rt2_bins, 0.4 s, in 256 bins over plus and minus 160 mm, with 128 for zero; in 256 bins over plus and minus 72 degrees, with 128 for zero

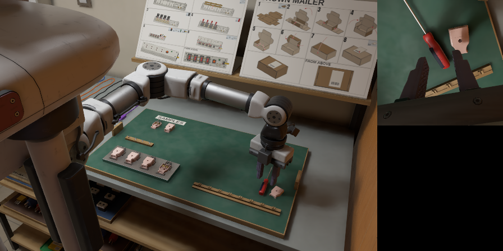R 620 -374 866, -1 0 -100, -28 -96 0, 35. Base. Camera -130 -481 1505, 76 37 -54, 43 -90 0

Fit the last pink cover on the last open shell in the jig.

0 131 106 122 129 128 126 174 128 128 128
